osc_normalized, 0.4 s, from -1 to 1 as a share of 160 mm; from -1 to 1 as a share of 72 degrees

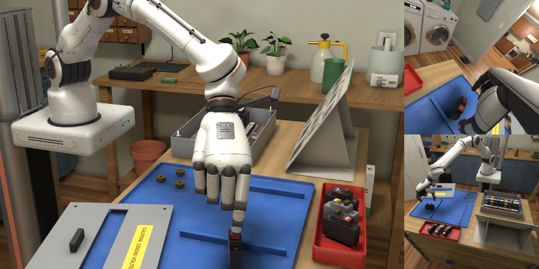R 726 -424 123, -1 0 -100, 35 -94 0, 62, tips 21 9 177, 21 124 178, 9 62 105, -14 57 94, -31 55 85. Base. Camera 950 -1203 599, -32 87 -36, 94 34 -2

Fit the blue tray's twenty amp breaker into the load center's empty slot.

[0.003, -0.003, -0.028, 0.000, 0.000, -0.006, 0.08, 0.000, 0.000, 0.000, 0.000, 0.000, 0.000, 0.000, 0.000, 0.000, 0.000, 0.000, 0.000, 0.000, 0.000, 0.000, 0.000, 0.000, 0.000]
